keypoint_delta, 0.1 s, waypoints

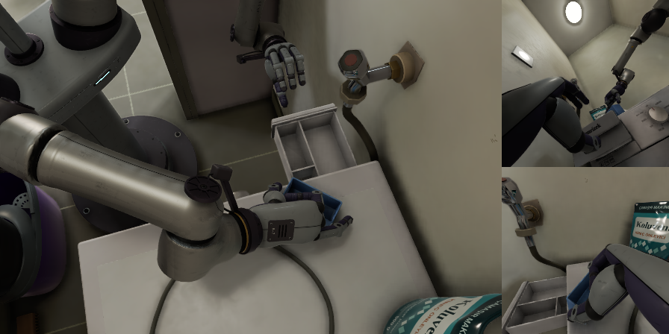R 82 632 195, 27 76 59, 96 -16 -23, 12, tips 16 0 137, 22 31 83, 5 27 83, -19 130 130. L 62 729 459, 21 12 -97, -2 99 12, 69, tips 17 -9 136, 26 -94 138, 5 -95 138, -16 -95 134. Camera 1538, -2 93 36, 100 2 0

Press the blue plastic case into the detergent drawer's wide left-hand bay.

R504508506503500498495501500t500500500i500500500m500500500r500500500 L500500499501505501501496500t500499500i500500500m500500500r500500500
